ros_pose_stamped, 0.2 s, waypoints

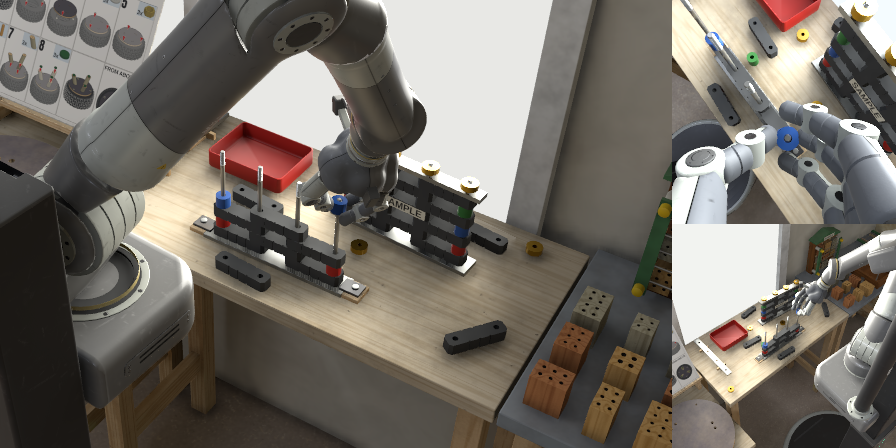R 492 -79 1019, 29 40 -87, 81 -59 0, 18, tips 0 -18 175, 30 4 176, 0 23 179, -30 5 176. Base. Camera -554 -716 1975, 66 40 -63, 56 -83 6
pose: {position: {x: 0.4920, y: -0.0787, z: 1.0194}, orientation: {x: -0.862, y: -0.439, z: -0.225, w: 0.116}}
gripper: {position: 0.0180}
thumb: {thumb_x: 0.0000, thumb_y: -0.0183, thumb_z: 0.1748}
index: {index_x: 0.0303, index_y: 0.0036, index_z: 0.1755}
middle: {middle_x: 0.0000, middle_y: 0.0230, middle_z: 0.1790}
ring: {ring_x: -0.0303, ring_y: 0.0047, ring_z: 0.1756}
base: {forward: 0.0000, left: 0.0000, turn_left: 0.000}

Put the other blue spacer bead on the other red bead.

pose: {position: {x: 0.4929, y: -0.0782, z: 0.9936}, orientation: {x: -0.871, y: -0.444, z: -0.186, w: 0.095}}
gripper: {position: 0.0030}
thumb: {thumb_x: 0.0000, thumb_y: -0.0102, thumb_z: 0.1718}
index: {index_x: 0.0303, index_y: 0.0037, index_z: 0.1755}
middle: {middle_x: 0.0000, middle_y: 0.0114, middle_z: 0.1755}
ring: {ring_x: -0.0303, ring_y: 0.0044, ring_z: 0.1752}
